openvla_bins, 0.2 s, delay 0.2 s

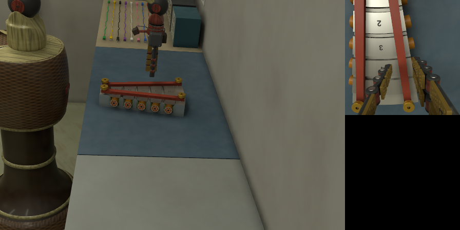R -87 -191 1856, -11 85 52, -11 -53 84, 41. Base. Camera 935, 10 -85 -51

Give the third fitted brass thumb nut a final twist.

144 128 132 136 68 91 79 128 128 128
